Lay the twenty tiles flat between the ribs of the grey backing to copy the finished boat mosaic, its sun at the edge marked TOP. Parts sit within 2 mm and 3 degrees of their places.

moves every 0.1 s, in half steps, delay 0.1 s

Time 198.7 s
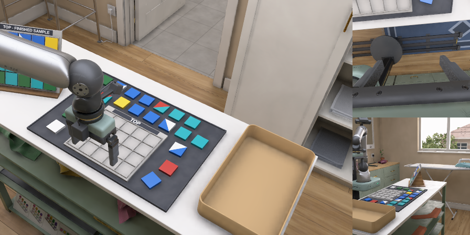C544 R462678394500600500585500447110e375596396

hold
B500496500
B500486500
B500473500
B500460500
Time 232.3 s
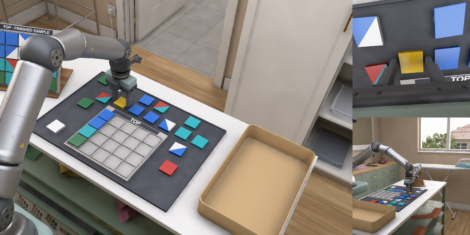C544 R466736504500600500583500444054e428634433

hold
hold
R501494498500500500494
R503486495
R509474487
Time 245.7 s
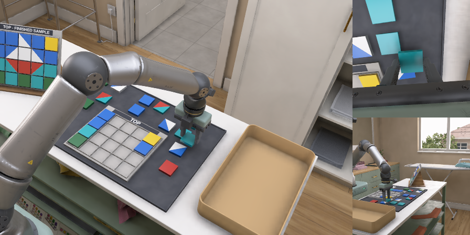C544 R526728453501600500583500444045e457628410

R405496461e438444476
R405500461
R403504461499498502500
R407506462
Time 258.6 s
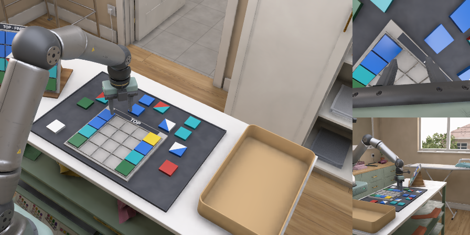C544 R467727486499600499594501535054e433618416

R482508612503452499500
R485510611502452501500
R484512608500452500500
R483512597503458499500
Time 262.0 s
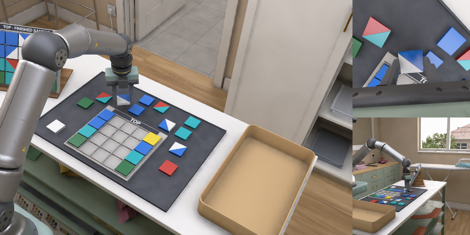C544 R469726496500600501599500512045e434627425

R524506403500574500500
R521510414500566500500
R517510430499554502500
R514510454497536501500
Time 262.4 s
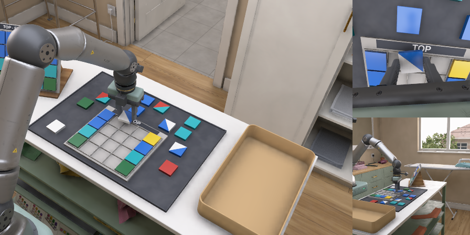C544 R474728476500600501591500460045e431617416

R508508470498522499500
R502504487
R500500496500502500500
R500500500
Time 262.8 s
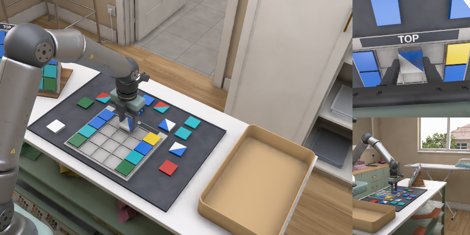C544 R475729470500600500584500447045e430615414

hold
R499502502
R500508504
R502514505
R501516503
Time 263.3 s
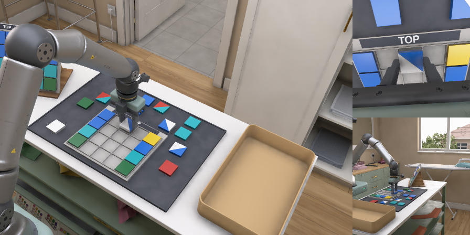C544 R475731470500600500585500447045e431616415

R500512500
R500508500
R500506500
R500504500
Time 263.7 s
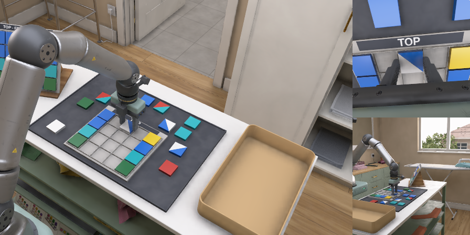C544 R476733471500600500585500447045e431617416

hold
hold
R500500500500500500514
R500500500500500500509
hold
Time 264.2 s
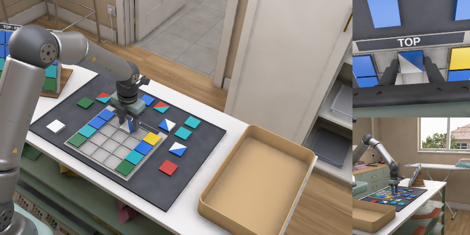C544 R476734471500600500585500447059e431617416

hold
R500496500
R496486500
R485476499500502500500
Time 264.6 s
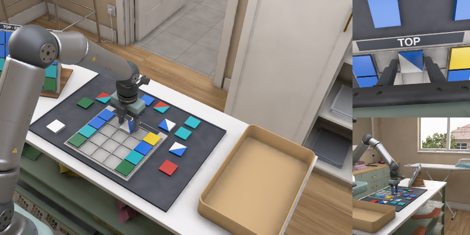C544 R475733471500600500585500447054e431617416

R470472498
R449476499
R428484500500502500500
R409492499500504500500
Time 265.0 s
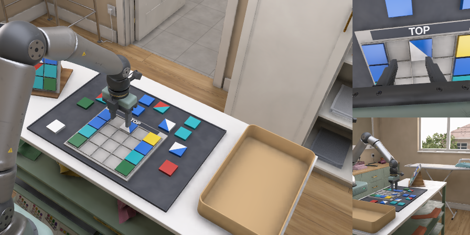C544 R467727470500600500584500446054e427613413

R396498497
R392502497500502500500
R389504498500504500500
R389508498499504502500
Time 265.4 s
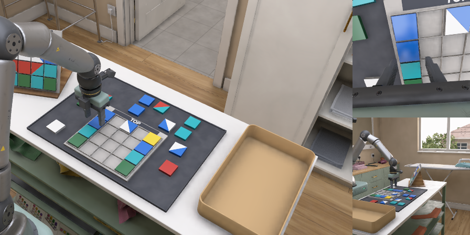C544 R444727470501600500582500443054e416609409

R390512496499504502500
R399514496
R411514498500502500500
R434514498
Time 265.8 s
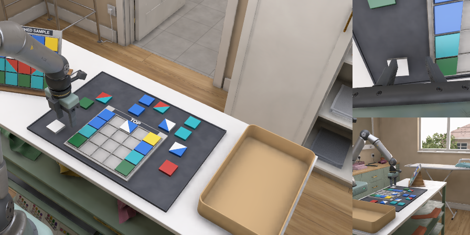C544 R420730469500600500581500441054e406607407

R455512500
R478508500
R491504500
R498502499500502500500
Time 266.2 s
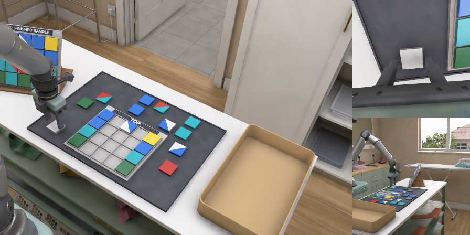C544 R412732469500600500581500441054e402607408

hold
hold
R503510499500498500500
R504518500
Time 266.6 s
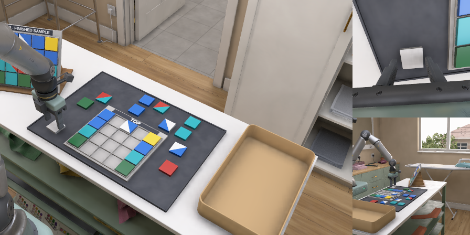C544 R412732469500600500580500440054e402608408

R504516500
R502510501
R500506500
hold
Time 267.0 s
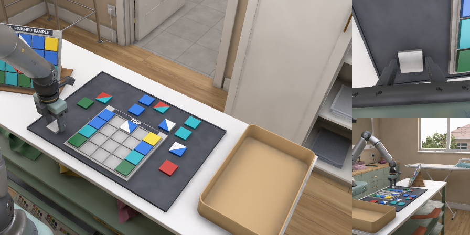C544 R412736469500600500581500441054e402609410

hold
hold
R500500500500500500487
hold
hold
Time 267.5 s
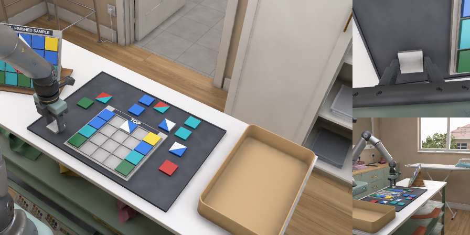C544 R412736469500600500581500441045e402609410

hold
R502494501
R504484500500500500494
R515472496
R532462494500498500500
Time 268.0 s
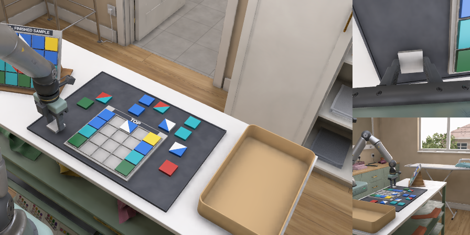C544 R413734469500600500581500441045e402608409

R556464490
R580476488500498500500
R599488485500496500500e533498496
R612494482500496500500e538502501
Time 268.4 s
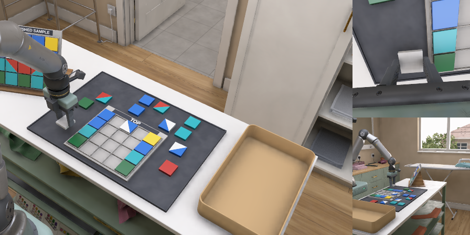C544 R425727467500600500582500442045e407605404

R620498480500496500500
R623502481500496500500
R612508482
R596512483498498499500
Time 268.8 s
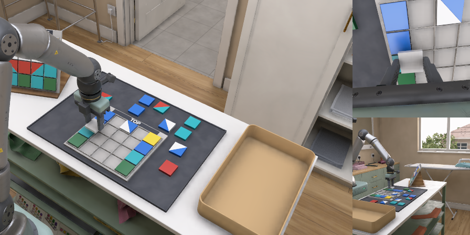C544 R451727463500600500583501445045e418607405

R573512488501498498500
R548512493501498498500
R524508496
R509504500
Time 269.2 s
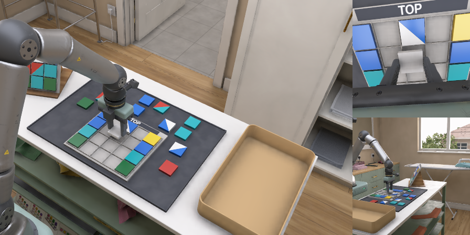C544 R468729460500600500584500446045e426610407

hold
R500498500
hold
R500504500
R500512500
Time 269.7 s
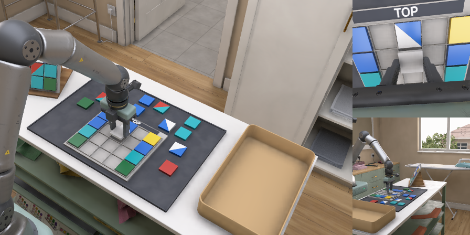C544 R469730460500600500584500446045e426610408

R500516500
R498514499
R500510500
R500508500
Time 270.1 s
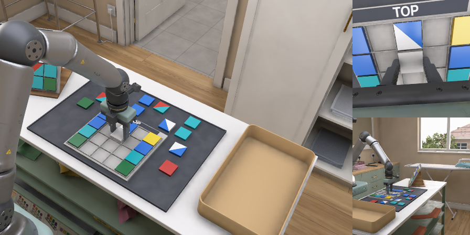C544 R469733460500600500584500446045e427611409

hold
R500502500
hold
hold
R500500500500500500515
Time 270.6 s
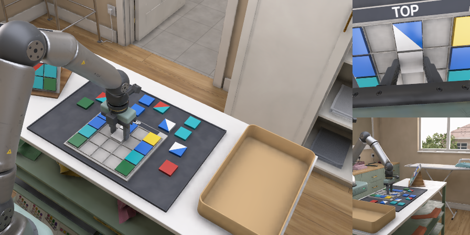C544 R469734460500600500584500446045e428612410

R500500500500500500509
hold
hold
R500498500
R501490498
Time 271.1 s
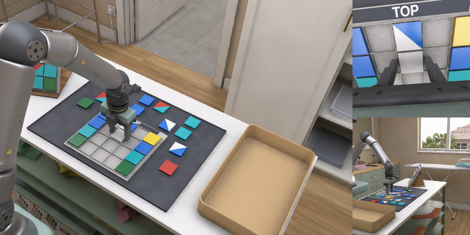C544 R469734460500600500584500446054e428612410

R506482496
R518474487
R532470476
R550478463
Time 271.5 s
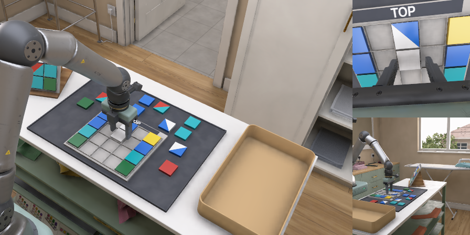C544 R471730459500600500584500446054e427610407

R567490451
R581498440
R589502435
R591508434500498500500
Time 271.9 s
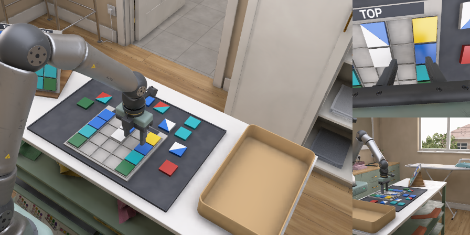C544 R485727448500600500584500446054e433609403

R589512435
R578514443
R564518452
R546516467
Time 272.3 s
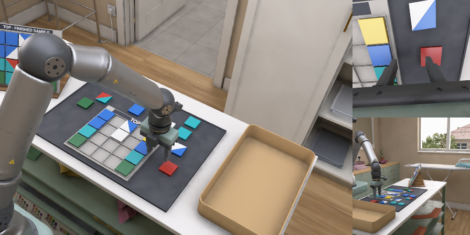C544 R504729434500600500585500447054e444612399

R526512479
R512506490
hold
hold
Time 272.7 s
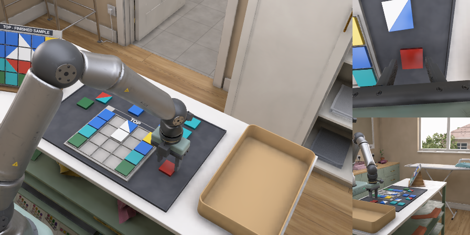C544 R511732429500600500585500447054e449614399

R499500502
hold
hold
R500510500500502500500
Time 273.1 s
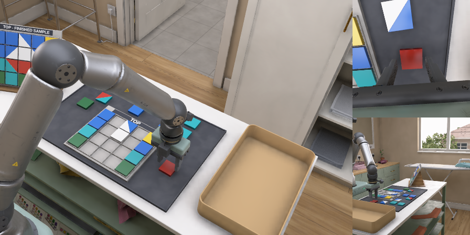C544 R511732429500600500585500447054e449614399

R501518498500504500500
R500518500500504500500
R500512500
hold
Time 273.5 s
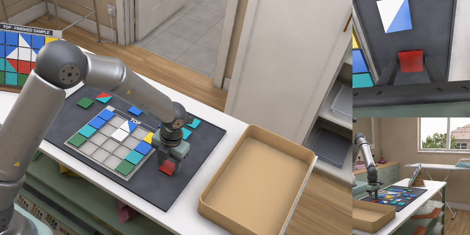C544 R511735429500600500584500445054e450615400

hold
hold
R500500500500500500487
hold
hold
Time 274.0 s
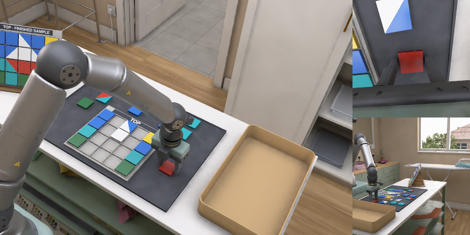C544 R511736429500600500584500445045e451616400

hold
R499494502500500500494
R496486503e487494503
R486474506
R471462512
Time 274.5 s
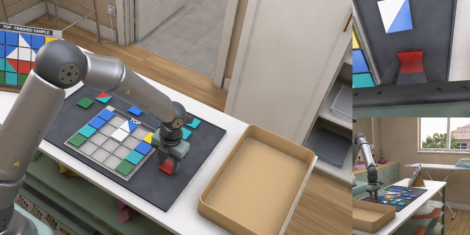C544 R511734429500600500584500445045e449615400

R453462519
R430476528
R414488537
R403494541499498502500
